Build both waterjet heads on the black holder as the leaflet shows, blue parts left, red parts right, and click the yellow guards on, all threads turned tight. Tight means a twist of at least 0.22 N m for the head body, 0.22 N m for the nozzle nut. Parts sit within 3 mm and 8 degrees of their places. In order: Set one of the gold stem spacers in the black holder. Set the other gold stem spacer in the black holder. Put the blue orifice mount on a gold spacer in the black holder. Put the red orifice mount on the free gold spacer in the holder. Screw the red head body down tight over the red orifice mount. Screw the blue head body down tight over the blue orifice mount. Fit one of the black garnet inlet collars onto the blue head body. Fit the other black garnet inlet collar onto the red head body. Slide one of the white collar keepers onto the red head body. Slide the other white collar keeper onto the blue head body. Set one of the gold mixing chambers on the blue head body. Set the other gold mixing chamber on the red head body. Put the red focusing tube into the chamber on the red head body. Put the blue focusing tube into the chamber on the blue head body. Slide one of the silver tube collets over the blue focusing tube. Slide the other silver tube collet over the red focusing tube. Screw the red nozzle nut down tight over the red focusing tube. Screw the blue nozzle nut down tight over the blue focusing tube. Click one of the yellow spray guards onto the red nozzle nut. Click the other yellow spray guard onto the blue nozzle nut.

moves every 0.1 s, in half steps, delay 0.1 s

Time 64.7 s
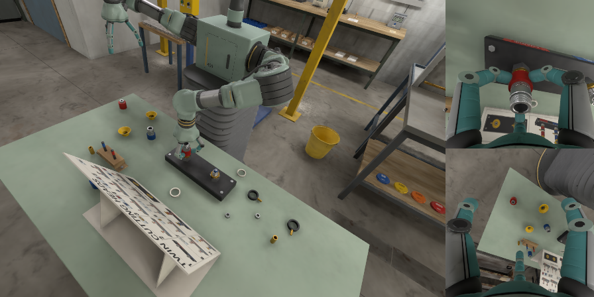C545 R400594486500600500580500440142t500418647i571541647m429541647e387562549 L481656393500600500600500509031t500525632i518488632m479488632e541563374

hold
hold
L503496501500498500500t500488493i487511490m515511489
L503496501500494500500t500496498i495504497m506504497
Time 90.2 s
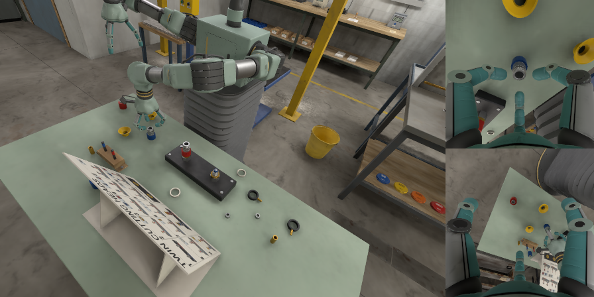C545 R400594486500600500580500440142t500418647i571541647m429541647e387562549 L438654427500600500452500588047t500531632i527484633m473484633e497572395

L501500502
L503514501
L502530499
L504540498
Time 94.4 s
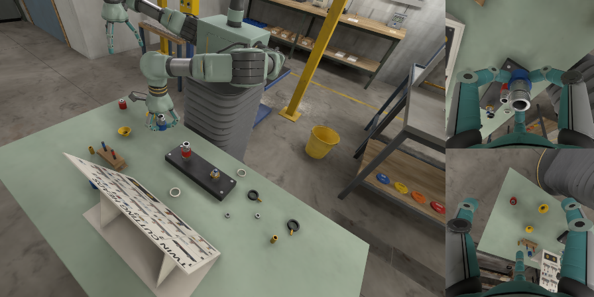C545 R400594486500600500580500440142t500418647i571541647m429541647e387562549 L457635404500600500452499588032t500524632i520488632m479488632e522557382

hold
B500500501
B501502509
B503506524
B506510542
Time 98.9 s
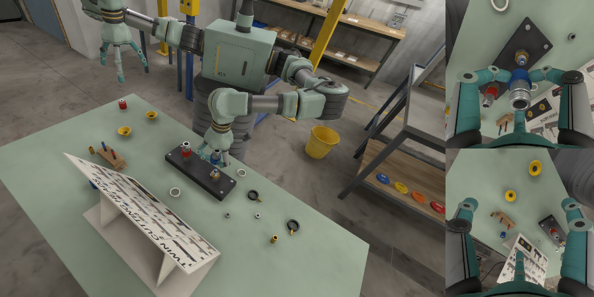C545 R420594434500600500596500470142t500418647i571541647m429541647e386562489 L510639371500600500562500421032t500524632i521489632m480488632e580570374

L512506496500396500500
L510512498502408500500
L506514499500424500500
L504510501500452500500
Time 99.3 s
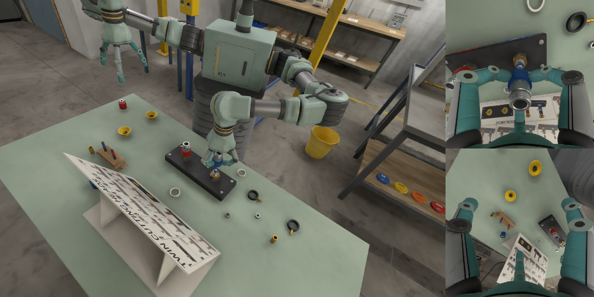C545 R420594434500600500596500470142t500418647i571541647m429541647e386562489 L511640370500600500595500468032t500524632i521489632m480488632e582574374

hold
hold
hold
L502504502m519512487
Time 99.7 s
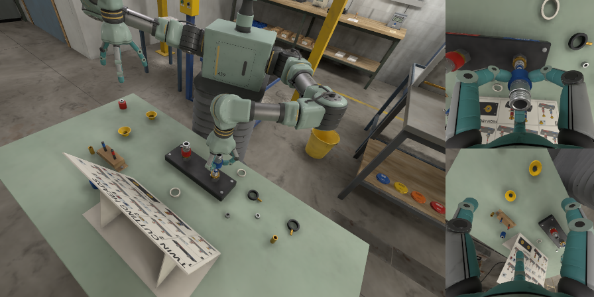C545 R420594434500600500596500470142t500418647i571541647m429541647e386562489 L512642370500600500600500496032t500524632i521489632m480488632e582577374

L502512502
L502518502
L500518502
L500516502
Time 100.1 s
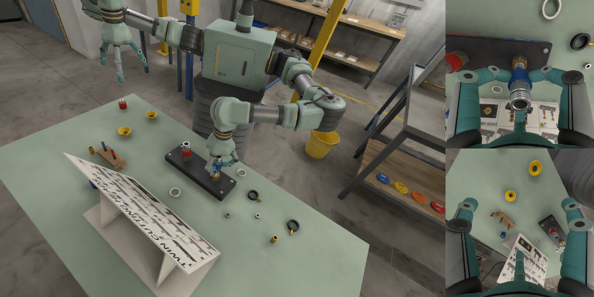C545 R420594434500600500596500470142t500418647i571541647m429541647e386562489 L512645370500600500600500495032t500524632i520489632m480489632e582578373

L503518504
L503524504
L503530504
L502528502
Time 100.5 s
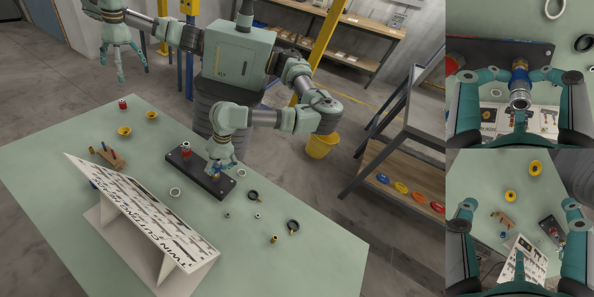C545 R420594434500600500596500470142t500418647i571541647m429541647e386562489 L512649371500600500600500496032t500524632i520489632m480489632e582581373

L502522502
L502518502
L502516502
L502510502
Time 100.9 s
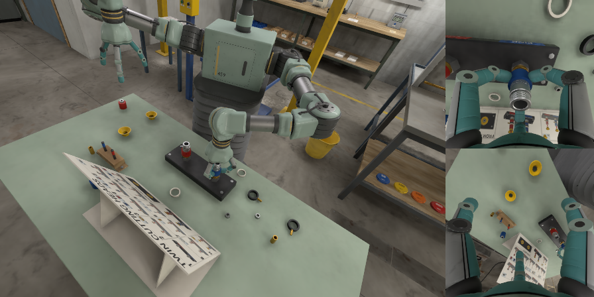C545 R420594434500600500596500470142t500418647i571541647m429541647e386562489 L512654371500600500600500495032t500524632i520489632m480489632e582584373

hold
hold
hold
L502502502500544500500
L502502502500590500500
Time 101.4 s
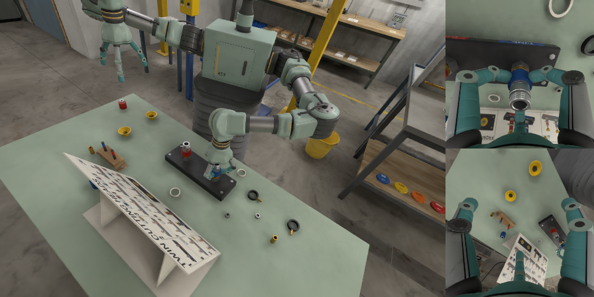C545 R420594434500600500596500470142t500418647i571541647m429541647e386562489 L512654371500600500600500496032t500524632i520489632m480489632e581585373

L502502502500624500500
L502502502500632502500
L502502502500634502500
L502502502500632502500
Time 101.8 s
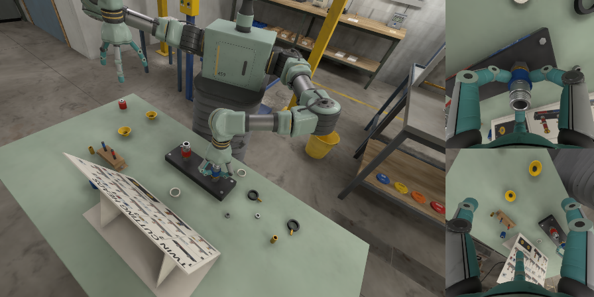C545 R420594434500600500596500470142t500418647i571541647m429541647e386562488 L512655371500600500578500437032t500524632i520489632m479489632e581581373

L502502502500632500500e488470502
L502502502500632500500
L502502502500634500500
L502502502500634502500
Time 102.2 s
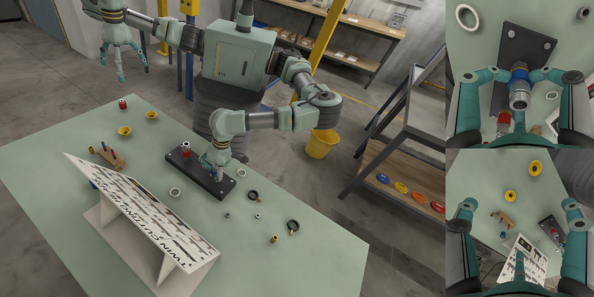C545 R420594434500600500596500470142t500418647i571541647m429541647e386562488 L512655370500600500507500400032t500524632i520489632m479489632e579576374

L502502502500634502500
L500502502500634500500
L500502502498632500500
L501502504498632500500
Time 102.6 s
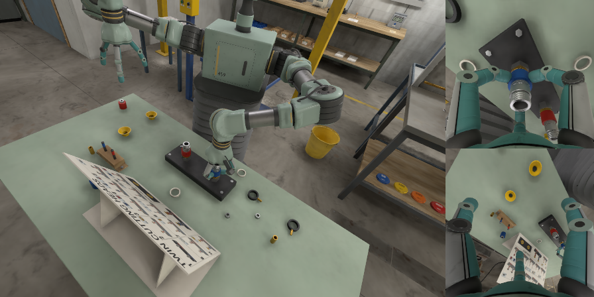C545 R420594434500600500596500470142t500418647i571541647m429541647e386562488 L512655370500600500431500427032t500524632i520489632m479489632e578572374

L501502504500634500500
L501502504500634500500
L501502504500634500500
L503502504500632500500
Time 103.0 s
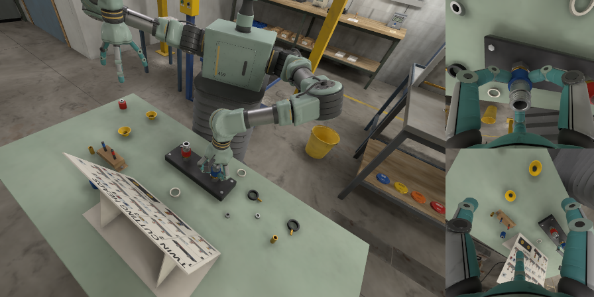C545 R420594434500600500596500470142t500418647i571541647m429541647e386562488 L512655370500600500400500490032t500524632i520489632m479489632e577569374

L503502504500632500500
L503502504500632500500
L503502504500634500500
L503502504498634500500
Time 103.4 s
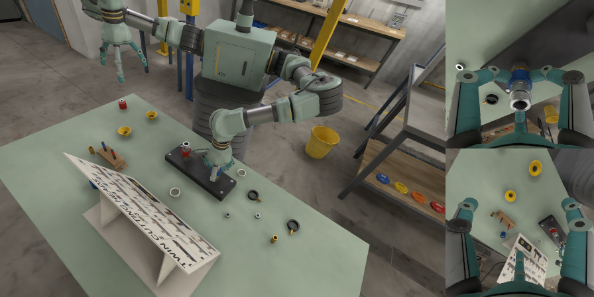C545 R420594434500600500596500470142t500418647i571541647m429541647e386562489 L512655370500600500432500573032t500524632i520489632m479489632e576566375

L503502504498634500500
L503502504500632502500
L503502504500632500500
L503502504500632500500
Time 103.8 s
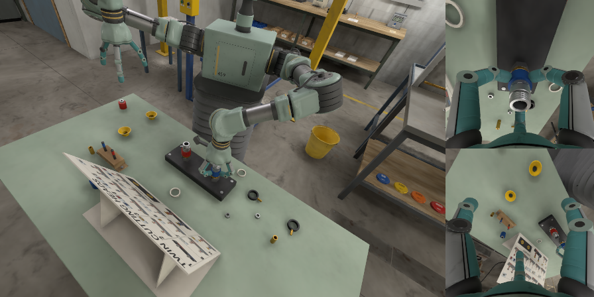C545 R420594434500600500596500470142t500418647i571541647m429541647e386562489 L511655370500600500508500600032t500524632i520489632m479489632e575564375

L503502504498634500500
L503502504500626502500
L503502504500588502500
L502502502500544500500
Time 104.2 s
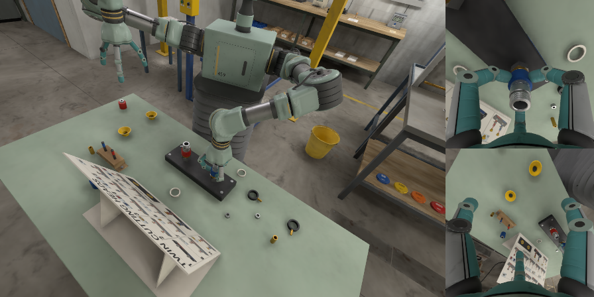C545 R420594434500600500596500470142t500418647i571541647m429541647e386562488 L511655370500600500578500563032t500524632i520489632m479489632e574563376

hold
hold
hold
L504504501500498502500t500492497i489508493m511506495
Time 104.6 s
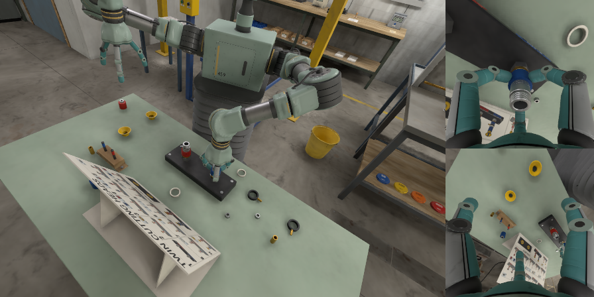C545 R420594434500600500596500470142t500418647i571541647m429541647e386562488 L511655370501600500588500547032t500525632i520489632m479489632e573562376

L504504501500496502500t500499500i499500500m501500500
L504504501500494502500t500502500i501499500m499499500
L503502504500488500500t500503500i502498500m497499500
L503502504500452500500t500504500i503498500m497499500
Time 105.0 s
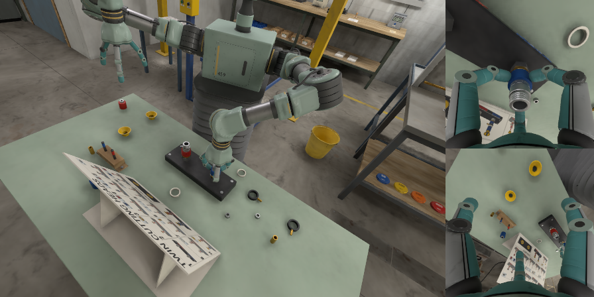C545 R420594434500600500596500470142t500418647i571541647m429541647e386562488 L511655370500600500587500549034t500526632i521488632m479488632e574563376

L503500504500412500500m497499500e496504499
L502498502500382500500
L502496502502374500500
L502498502502372500500i501499500m499499500
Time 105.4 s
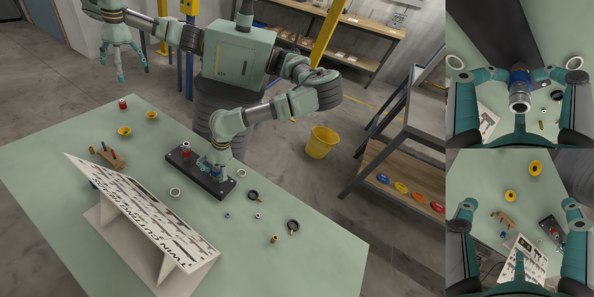C545 R420594434500600500596500470142t500418647i571541647m429541647e386562489 L511656370500600500549500587041t500529632i524486632m475487632e574563376

L504498501500372500500
L504498501500372500500
L502496502500372500500i501500500
L502498502500370500500t500500501m500499501
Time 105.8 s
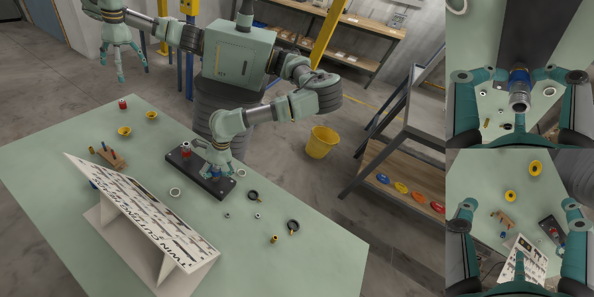C545 R420594434500600500596500470142t500418647i571541647m429541647e386562489 L512656370500600500481500598042t500530632i525485632m475486632e575565375

L502498502500370500500
L502498502500372500500
L502498502500372500500
L502498502500372500500
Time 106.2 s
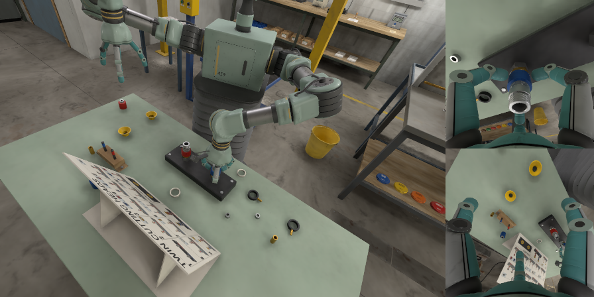C545 R420594434500600500596500470142t500418647i571541647m429541647e386562489 L512656370500600500411500546043t500530633i526486632m475485633e576567375

L502498502500372500500
L502496502500372500500e502516498
L502498502500372500500
L502498502500372500500
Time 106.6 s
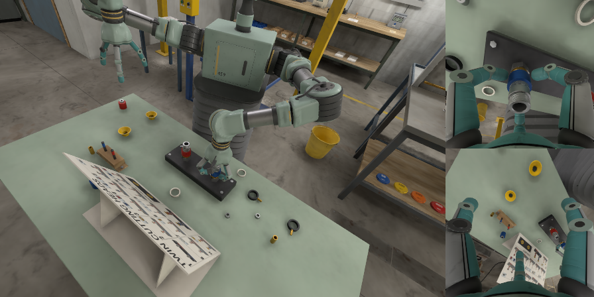C545 R420594434500600500596500470142t500418647i571541647m429541647e386562489 L512655370500600500405500468043t500530633i526486632m475485633e577570374

L502498502500372500500
L502498502500372500500
L502498502500372500500
L502498502502372500500e502518498
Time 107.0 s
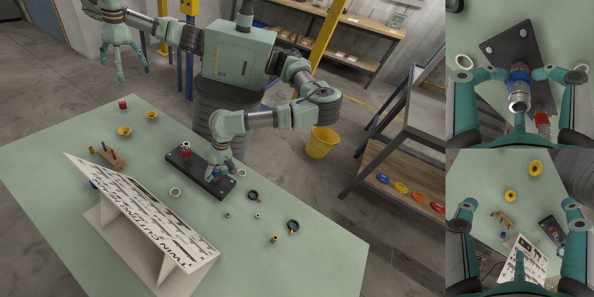C545 R420594434500600500596500470142t500418647i571541647m429541647e386562489 L512656370500600500458500409043t500530633i526486632m475485633e578574374

L502498502502370500500
L502498502500370500500
L502498502500372500500
L504498501500372500500
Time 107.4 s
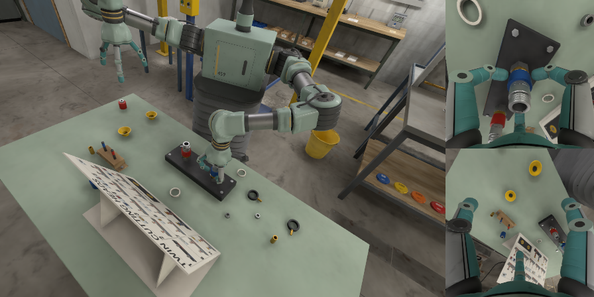C545 R420594434500600500596500470142t500418647i571541647m429541647e386562489 L511656370500600500536500407043t500530633i526486632m475485633e579577373

L504498501500372500500
L502498502500372500500
L502498502500372500500
L502498502500372500500
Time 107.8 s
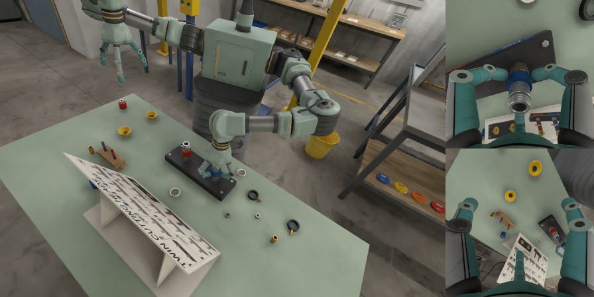C545 R420594434500600500596500470142t500418647i571541647m429541647e386562489 L512656370500600500592500461043t500530633i526486632m475485633e581582373

L502496502500378500500
L502498502500416500500
hold
L502498502
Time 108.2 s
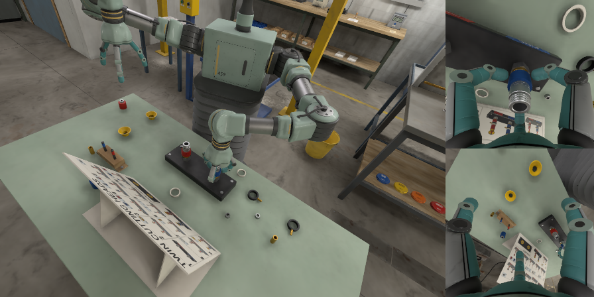C545 R420594434500600500596500470142t500418647i571541647m429541647e386562489 L512655370500600500597500523043t500530633i526486632m475485633e582587373

hold
hold
Lt500494500i496502500m505503500
L502498502500504500500
L502498502500506500500
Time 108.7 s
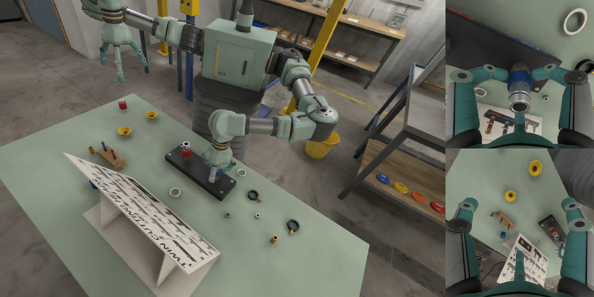C545 R420594434500600500596500470142t500418647i571541647m429541647e386562489 L512656370500600500596500527042t500529633i525486632m475486633e582587373

L502498502500514500500t500499500i496502501m501500500
L502498502500550502500t500501499i499500500m501501499
L502498502500590502500t500495496i492505495m510506494
L502498502500618500500t500489493i485509489m518510488
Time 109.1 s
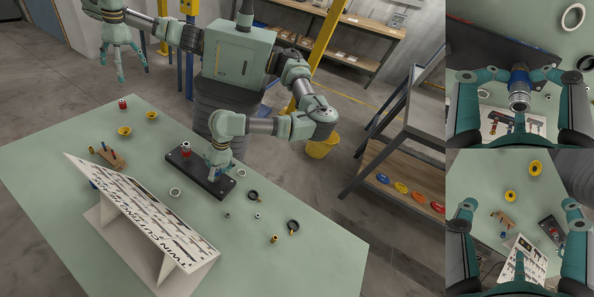C545 R420594434500600500596500470142t500418647i571541647m429541647e386562489 L511656371500600500599500516035t500525633i521487633m477487633e582587373

L502496502500626500500m517509489
L502496502498628500500i487508491m516509490e488468500
L502496502498628502500
L502496502498628502500t500489495i486509491
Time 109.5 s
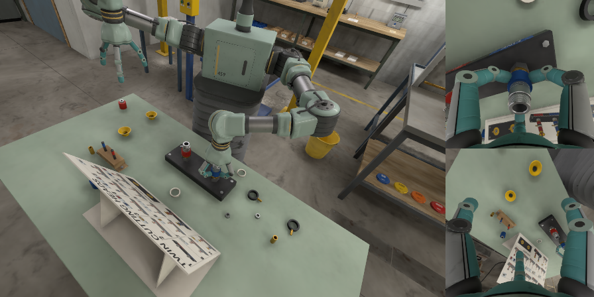C545 R420595434500600500596500470142t500418647i571541647m429541647e386562489 L512656370500600500583500444032t500524632i520488631m479488632e581582373

L502496502500628500500t500489494
L502496502500630500500t500487493i484510489m518511487
L502496502500630500500t500486492i482511487m520512485
L502496502500628500500t500485491i481511486m521512484
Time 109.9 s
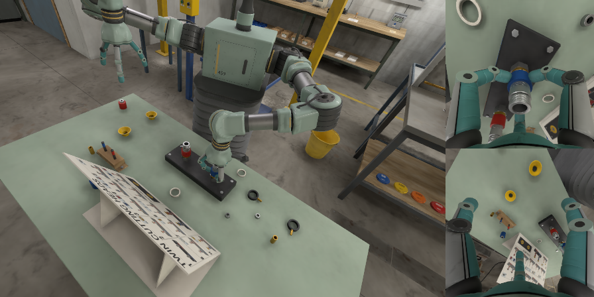C545 R420595434500600500596500471142t500418647i571541647m429541647e386562489 L512656370500600500517500401032t500524632i520489632m480488632e579577373

L502496502500628500500
L502496502500628500500
L502496502500630502500
L502496502498630502500
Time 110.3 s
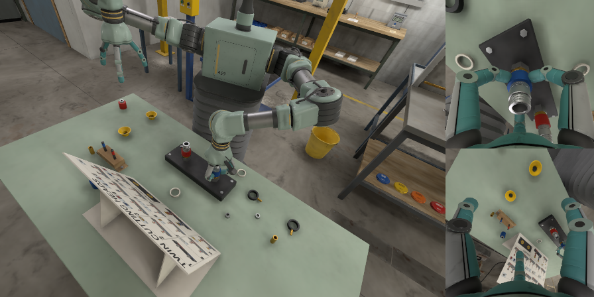C545 R420594434500600500596500470142t500418647i571541647m429541647e386562489 L512656370500600500449500414032t500524632i520488631m480488632e578573374

L502496502498628502500
L502496502498628500500
L502496502500628500500
L502496502500630500500i481512486m520513484
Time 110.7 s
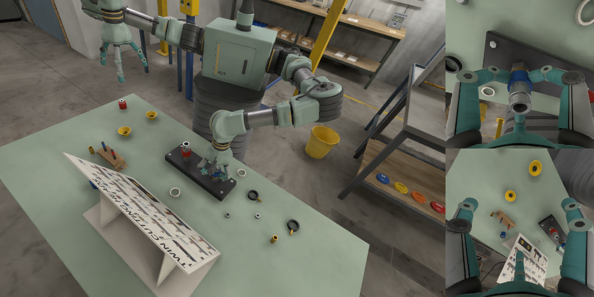C545 R420594434500600500596500470142t500418647i571541647m429541647e386562489 L512656370500600500401500487032t500524632i520488631m480488632e577570374

L502496502500630500500
L503496504498630500500
L503496504498628502500
L503496504498628502500
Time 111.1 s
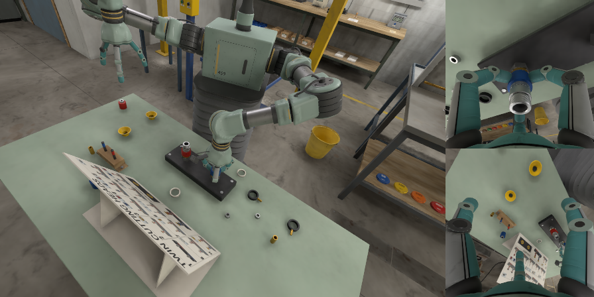C545 R420594434500600500596500470142t500418647i571541647m429541647e386562489 L512656370500600500422500563032t500524632i520489631m480488632e576567375

L503496504500628500500
L503496504498630500500
L503496504498630500500
L503496504500628502500
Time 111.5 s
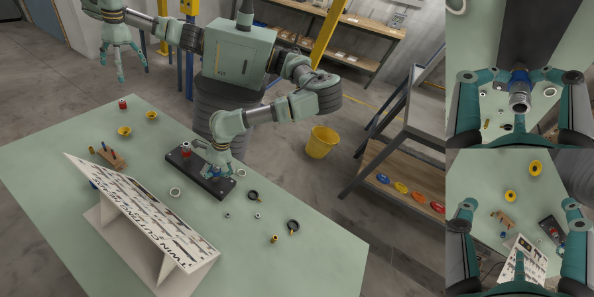C545 R420594433500600500596500470142t500418647i571541647m429541647e386562489 L512656370500600500482500598032t500524632i520489632m480488632e575565375

L503496504500628500500
L503496504500628500500
L503496504498622500500
L503496504500584502500
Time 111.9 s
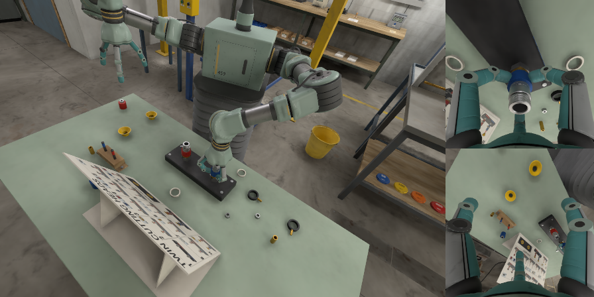C545 R420594434500600500596500470142t500418647i571541647m429541647e386562489 L512656370500600500566500575032t500524632i520488632m479488632e573563375

L503496504500542502500
Li482513486m520514485
hold
hold
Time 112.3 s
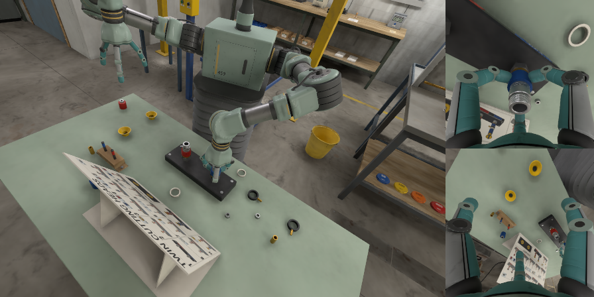C545 R420594433500600500596500470142t500418647i571541647m429541647e386562489 L512656370500600500589500545032t500524632i520488632m479488632e573562376

L503496504500496500500t500492496i490507493m511508493
L503496504500494500500t500499500i499500500m501500500
L503496504500492500500t500502500i501499500m499499500
L502496502500486500500t500503500i502498500m498499500
L502498502500450500500t500504500i503498500m498499500
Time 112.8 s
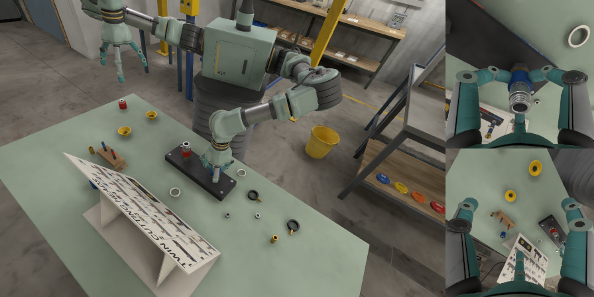C545 R420594434500600500596500470142t500418647i571541647m429541647e386562489 L511656370500600500588500547033t500525632i520488632m478488633e573562376

L504498501500410500500i503498500m498499500
L504498501500382500500t500502500m498499499
L504498501500374500500m498499499
L502498502500372500500i501500500
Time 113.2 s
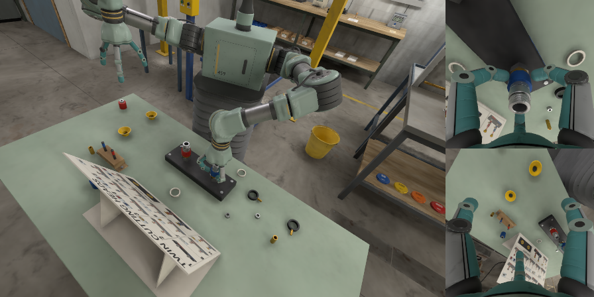C545 R420594434500600500596500470142t500418647i571541647m429541647e386562489 L512656371500600500558500581041t500529632i524486632m476486633e574563375

L502498502500370500500i501500500
L502498502500370500500i501500500
L502498502500370500500
L502498500500372500500
